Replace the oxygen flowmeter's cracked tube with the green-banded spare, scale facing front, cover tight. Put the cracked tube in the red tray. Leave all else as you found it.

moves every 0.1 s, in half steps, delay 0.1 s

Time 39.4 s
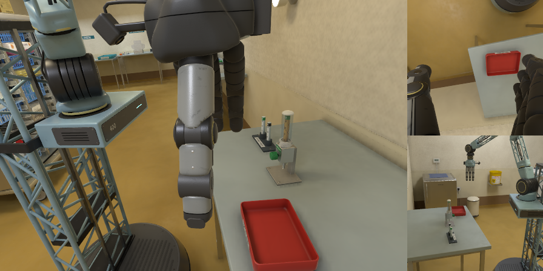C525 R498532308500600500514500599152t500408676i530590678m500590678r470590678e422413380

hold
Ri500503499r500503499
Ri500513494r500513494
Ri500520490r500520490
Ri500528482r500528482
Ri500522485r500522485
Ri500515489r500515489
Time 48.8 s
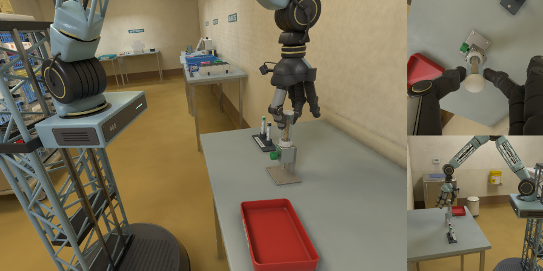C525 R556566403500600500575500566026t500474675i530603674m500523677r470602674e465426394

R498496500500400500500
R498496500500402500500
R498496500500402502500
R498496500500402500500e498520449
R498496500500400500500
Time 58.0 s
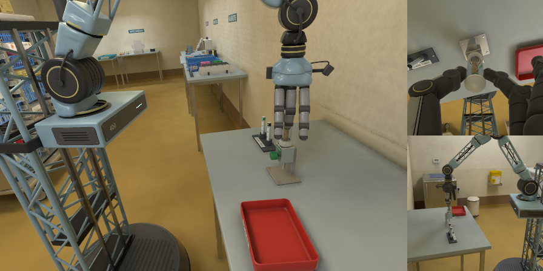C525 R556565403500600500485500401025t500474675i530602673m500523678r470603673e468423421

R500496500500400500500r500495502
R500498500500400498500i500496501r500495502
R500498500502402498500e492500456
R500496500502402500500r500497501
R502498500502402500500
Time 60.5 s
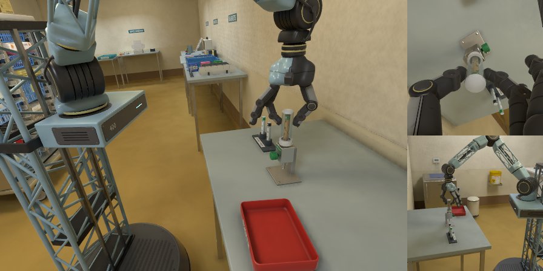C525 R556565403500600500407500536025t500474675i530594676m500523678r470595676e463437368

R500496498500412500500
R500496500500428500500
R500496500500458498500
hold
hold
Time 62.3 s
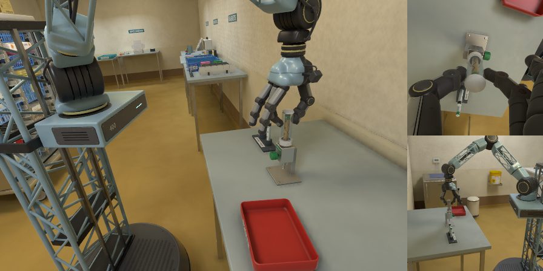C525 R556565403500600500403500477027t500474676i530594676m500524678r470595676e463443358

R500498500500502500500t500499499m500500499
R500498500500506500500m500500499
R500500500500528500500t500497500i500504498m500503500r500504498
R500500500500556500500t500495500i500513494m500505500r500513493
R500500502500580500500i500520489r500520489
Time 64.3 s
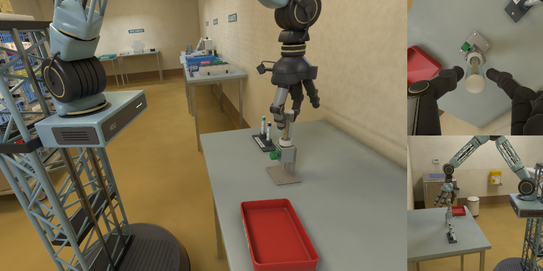C525 R556565403500600500578500563040t500468676i530624657m500531678r470624657e464425394

R500500500500600502500
R500500500498598502500e503496535
R500500500498598500500
R498500500500598500500
R498498502500598500500
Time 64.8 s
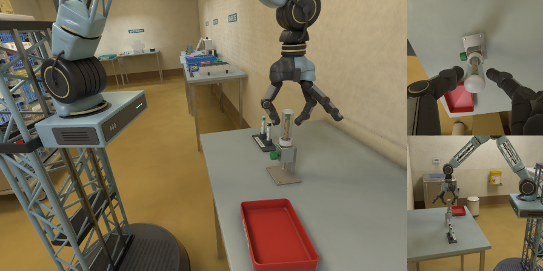C525 R556564403500600500595500469040t500468676i530624657m500531678r470624657e466423406

R500500500500598500500
R500500500500598500500
R500500500500600500500
R500500500500600500500
R500500502498598500500
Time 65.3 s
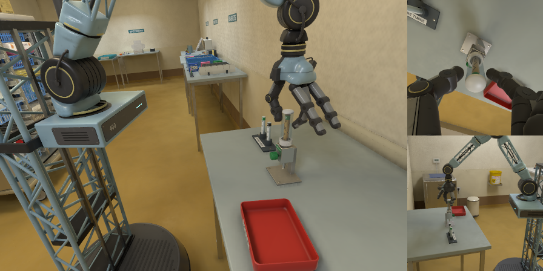C525 R556564403500600501535500406040t500468676i530624657m500531678r470624657e467422416

R500500500498598500500
R500500500500598500500
R500500500500598500500
R500500500500598500500e508502529
R502500500500598502500
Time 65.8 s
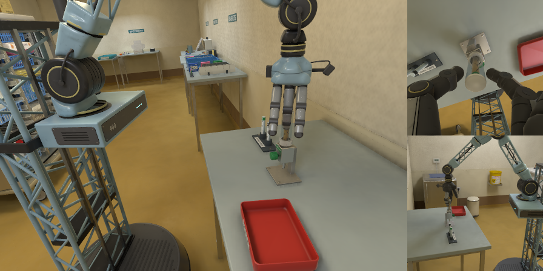C525 R556564403500600500448500414040t500468676i530624657m500531678r470624657e468423425

R500500498500600502500
R500502498500598500500
R500500500498586500500
R500500500498570500500
R500500500500540500500
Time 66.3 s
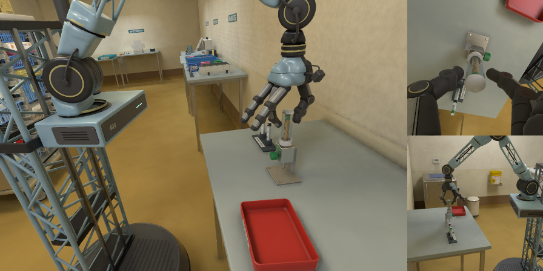C525 R556564403500600500402500481040t500468676i530624657m500531678r470624657e470424434

R500500500500514500500
hold
hold
Rt500501500m500498500
Rt500504500m500495500
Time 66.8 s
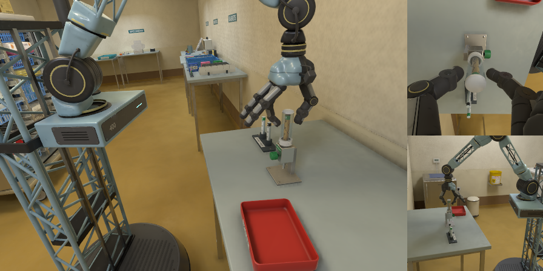C525 R556564403500600500400500493040t500468676i530624657m500531678r470624657e470424435

Rm500495500
Rt500504500m500495500
R500500500500498500500t500504500m500495500
Rt500504501m500499500
Rt500504500
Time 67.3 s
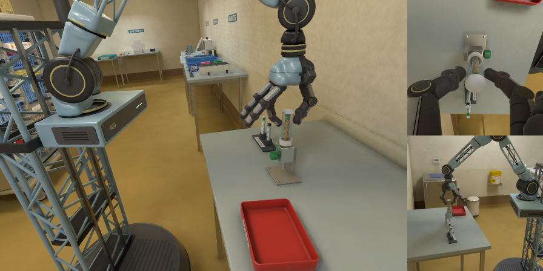C525 R556564403500600500400500493030t500472676i530624657m500526679r470624657e470424435

R500500500500494500500t500503499i500500501m500491497r500499501
R498500500500472500500t500512495i500496504m500476491r500495505
R498500500500446500500t500520491i500493506m500464484r500493506
R500498500500422500500t500523490i500493506m500463482r500493506
R500498498500408500500t500523490i500492506m500463482r500492506
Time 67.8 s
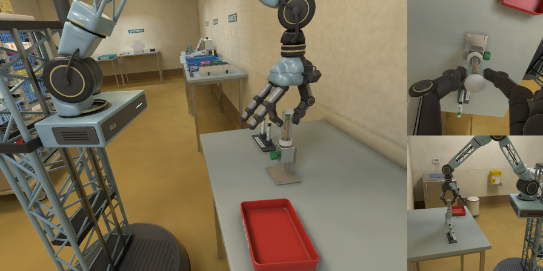C525 R556565403500600500406500466025t500474675i530620661m500523678r470620661e470424431

R500498500500404500500i500492506r500492506
R500496500500404500500i500492506r500492506
R500496500502404500500i500492505r500492505e492496456
R500498500502404500500t500523491i500492505r500492505
R500498498502404500500i500492505r500493504
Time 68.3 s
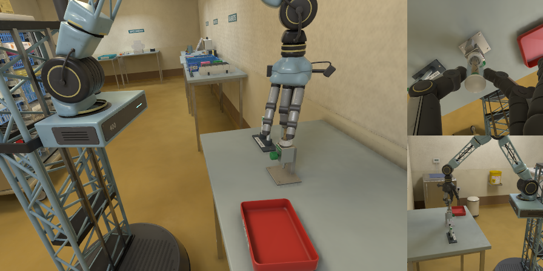C525 R556565403500600499457499410025t500475675i530610668m500523678r470610669e468423424

R500496500500404498500i500492505m500463483r500493504
R500496500500404498500
R500496500502404500500r500495502
R502498500502404500500
R500498500502404500500r500497501
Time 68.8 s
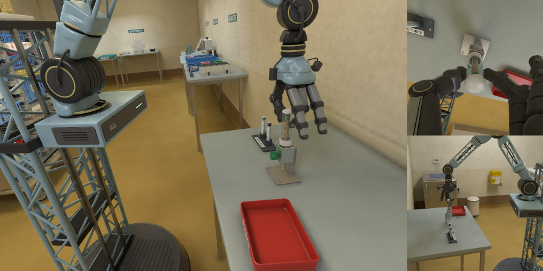C525 R556564403500600500542500409025t500475675i530600675m500523678r470600674e467422415

R500496500500402500500r500496502
R500498500500402500500e494504459
R500496500500404500500
R500496500502404500500
R500498500502404500500
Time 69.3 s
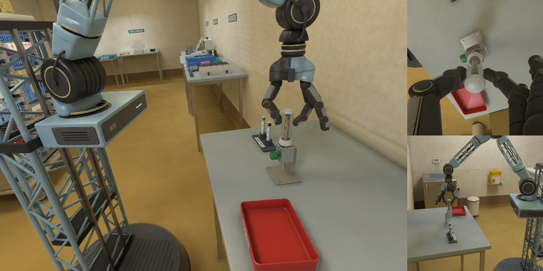C525 R556564403500600499597500474025t500474675i530599675m500523678r470595676e466423405

R500496500500404500500
R500496500500404500500
R500496500500404500500
R500496498500402500500
R500496500500402500500e497512453
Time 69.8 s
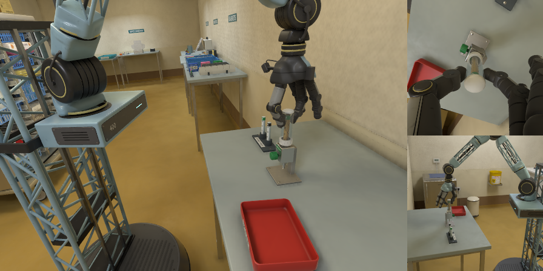C525 R556564403500600500582500557025t500474675i530599675m500523678r470595677e464425396

R500496500500400500500
R500496498500400500500
R500496498500398500500
R500496498500400500500
R500496498500400500500
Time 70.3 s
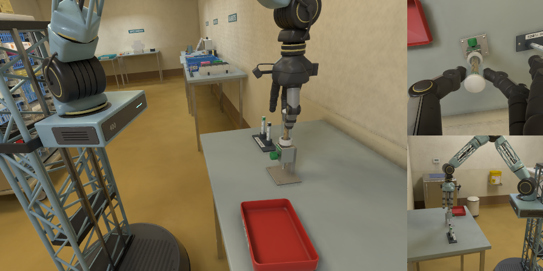C525 R556564403500600500496500600025t500474675i530599675m500523678r470595677e463429381

R500496498500400500500
R500496500498398500500
R500496500498398500500e498528449
R500496500500400500500
R500496498500400500500
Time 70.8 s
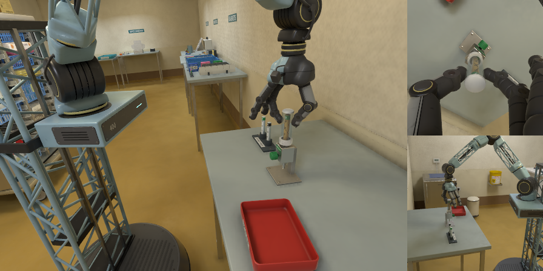C525 R556564403500600500424500565025t500475675i530599675m500523678r470595677e463434372

R500496500500402500500
R500494500500406498500
R500490500500426498500
R498492502500452500500
R500496502500476500500
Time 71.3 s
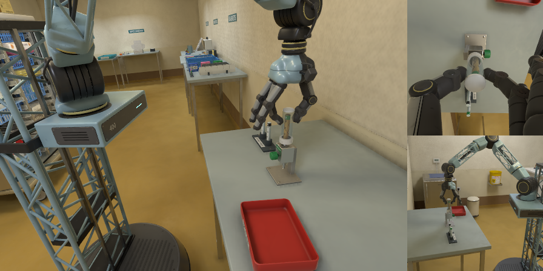C525 R556563403500600500401500487025t500475675i530599675m500523678r470595677e462441360

hold
hold
hold
R500502502t500518493m500472488
R500504500t500506498m500490497
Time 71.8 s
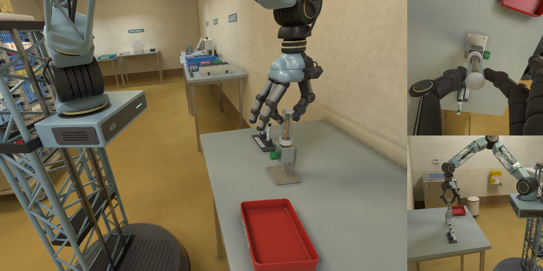C525 R556563403500600500403500477025t500475675i530599675m500523678r470595677e462442359

R500506500t500499500m500500501
R500508498500502500500m500501500
Rt500499500
R500506500500506500500t500499500m500500499
R500504500500528500500t500497500m500502500
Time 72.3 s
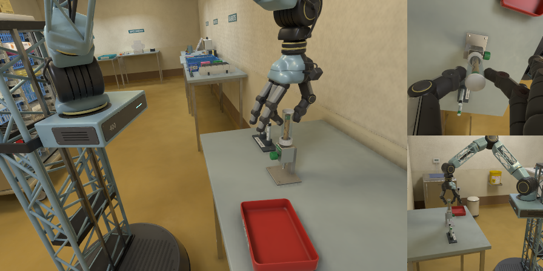C525 R556564403500600500402500478029t500473675i530599675m500526679r470595677e462443359

R500502502500556500500t500494500i500508495m500506500r500510495
R500500502500578500500t500494500i500514491r500517491
R500498500500592500500t500497500i500515490m500503499r500523486
R498498500500598500500i500515489r500519487e499470544
R500498500500600500500i500513490r500512491
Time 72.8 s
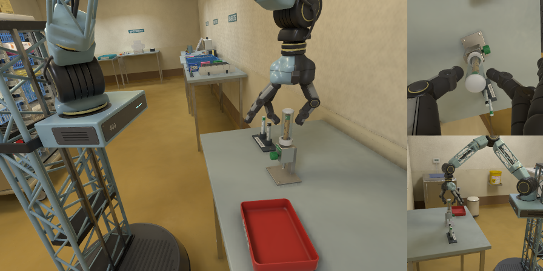C525 R556564403500600500408500538040t500467676i530613666m500530678r470613666e463437366

R500500500500600500500r500508493
R500500500500598500500i500506495
R500500500500598502500
R500498500500598502500r500504496
R500500500500600500500
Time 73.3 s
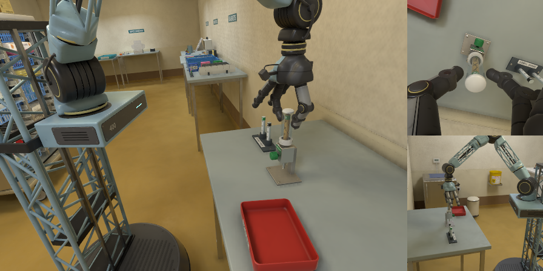C525 R556564403500600500481500598040t500467676i530624657m500530677r470621660e463429381

R498500500500600500500
R498500500500598500500r500503497e502486539
R500498500500598500500
R500500500500598500500
R500500502500598500500
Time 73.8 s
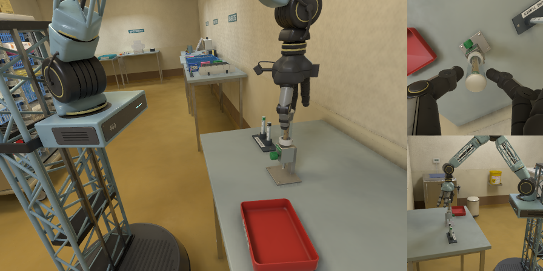C525 R556564403500600500559500581040t500467676i530625657m500530677r470620661e464426390

R500500502500598500500r500503497
R500500500500598500500
R500498500500598502500
R500498500500598502500r500503497
R500500500498598500500e503494533
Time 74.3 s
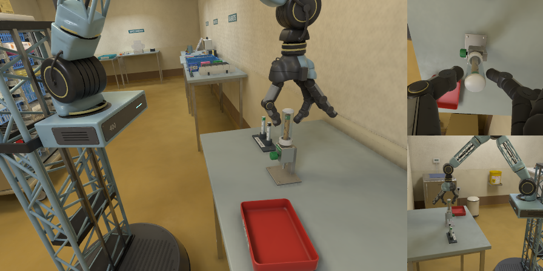C525 R556564403500600500600500505040t500467676i530625657m500530677r470619662e465424401

R498500500498600500500r500503497
R498500500500600500500r500507494
R500500502500598500500
R500500502500598500500
R500500500500598500500r500503497
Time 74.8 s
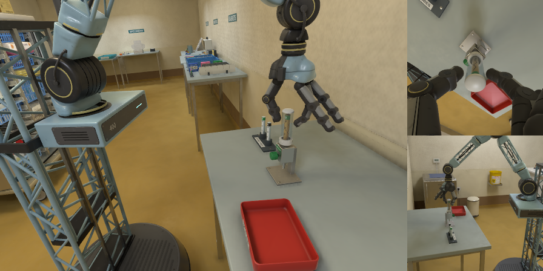C525 R556564403500600500566500425040t500467676i530625657m500530677r470623659e466422410

R500500500500598500500
R500500500500598500500
R500500500498600500500
R500500500498600500500
R502500500500598500500
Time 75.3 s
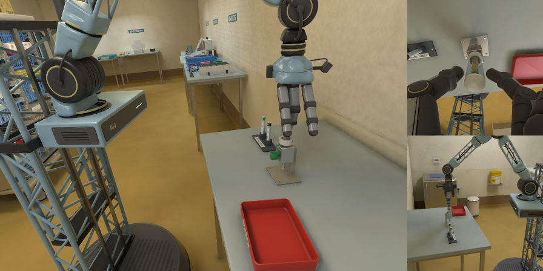C525 R556564403500600500473500404040t500467676i530625657m500530677r470625657e468422422

R500500500500598500500
R500500498500598502500e506504529
R500500500500598502500
R500500500500596500500
R500500500500586500500
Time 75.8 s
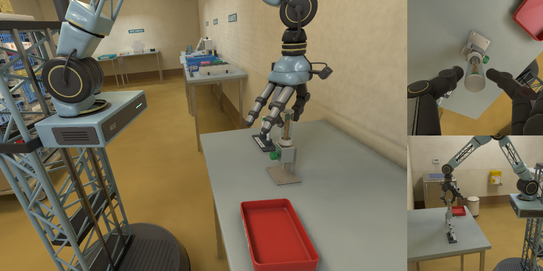C525 R556564403500600500412500453040t500467676i530625657m500530677r470625657e469423428

R500500500498572500500
R500500498498542500500
R500500500
R500500500500502500500
hold
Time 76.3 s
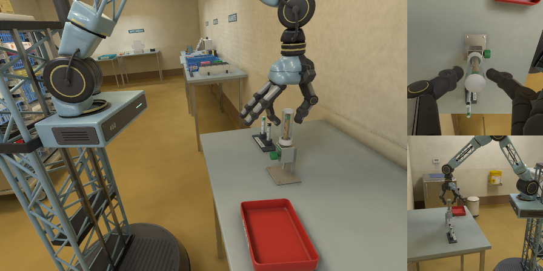C525 R556564403500600500400500494040t500467676i530625657m500530677r470625657e470424435

R500500500
Rt500501500
R500498500500498500500t500504500m500496500
R500500500
Rt500504500
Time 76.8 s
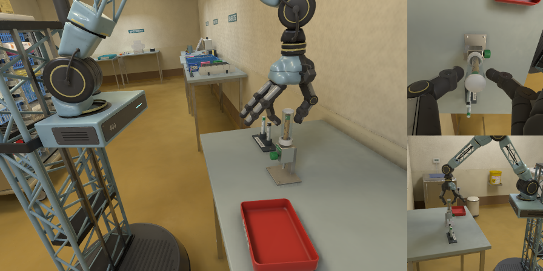C525 R556564403500600500400500493036t500469676i530625657m500529677r470625657e470424435

Rt500504500m500496500
R500500500500498500500t500504501
Rt500504501m500496501
Rt500503499i500499501m500495499r500499501
R500500500500494500500t500512495i500494505m500480493r500494505
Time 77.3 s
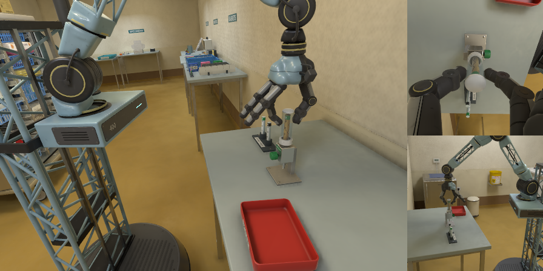C525 R556564403500600500400500492029t500473676i530625657m500526678r470625657e470424435

R500500500500472500500t500521491i500493506m500468485r500493506
R500500498500446500500t500523490i500492506m500465483r500492506
R500498498500422500500t500524490i500492506m500464483r500492506
R500498500500410500500i500492506r500492506
R500498500502404500500t500523491i500492505r500492505
